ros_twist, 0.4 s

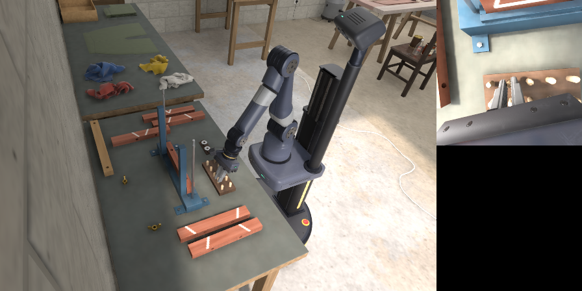R 409 72 807, 33 6 -94, 21 -98 1, 11. Base. Camera 841 846 1789, -35 -66 -67, -91 41 7

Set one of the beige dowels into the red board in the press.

twist: {linear: {x: 0.077, y: -0.010, z: 0.102}, angular: {x: 0.00, y: 0.00, z: -0.04}}
gripper: {position: 0.000}
cmd_vel: {linear: {x: 0.000, y: 0.000}, angular: {z: 0.000}}
